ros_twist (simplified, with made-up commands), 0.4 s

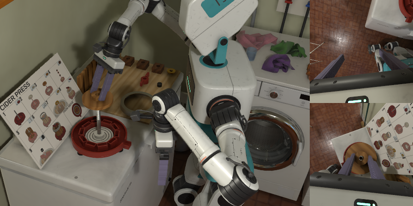R 490 -27 264, 30 22 -93, 60 -80 1, 47. L 270 340 259, 0 0 -100, 0 -100 0, 128. Base. Camera 377 1271 1243, -6 -78 -62, -100 5 5

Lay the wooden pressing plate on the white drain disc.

right_twist: {linear: {x: -0.001, y: 0.001, z: -0.051}, angular: {x: 0.00, y: 0.00, z: 0.00}}
right_gripper: {position: 0.037}
left_twist: {linear: {x: 0.000, y: 0.000, z: 0.000}, angular: {x: 0.00, y: 0.00, z: 0.00}}
left_gripper: {position: 0.128}
cmd_vel: {linear: {x: 0.000, y: 0.000}, angular: {z: 0.000}}
